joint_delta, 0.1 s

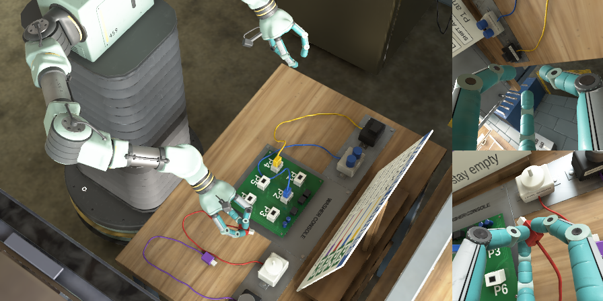R joints 106 40 -126 90 -138 46 26, 706 -272 92, 71 2 -71, -55 -61 -57, 9, tips 0 -6 140, 16 4 144, -16 4 144. L joints 129 38 -128 122 -130 68 -108, 557 187 199, 62 -1 -78, -78 -1 -62, 35, tips 0 26 147, 22 -13 147, -21 -13 147. Torso joints 368. Base. Camera 1160 -918 1701, -33 42 -84, 81 58 -2

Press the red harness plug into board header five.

R547470473526537525257491t500505498i470493480m530493480 L500500500500499500500499t500500500i501500500m500500500 B500500500
